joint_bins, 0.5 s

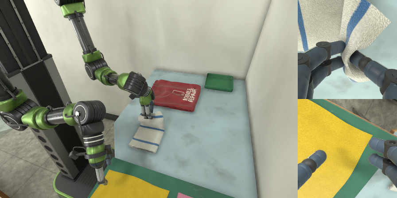R joints -4 -3 113 -35 -89 -123, 472 -253 120, 0 0 -100, -53 85 0, 55, tips 0 -37 145, 12 36 147, -12 36 146. L joints -26 11 94 -41 -113 -74, 512 91 104, 13 -1 -99, -2 100 -1, 1, tips 0 9 144, 12 -10 146, -12 -9 146. Torso joints 698. Base. Camera 768 -481 676, -33 73 -60, 93 37 -6

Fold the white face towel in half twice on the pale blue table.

128 128 128 128 128 128 112 128 128 128 128 128 128 128 128 128 111 139 105 125 124 146 0 128 128 128 128 128 128 128 128 128 128 128 128 128
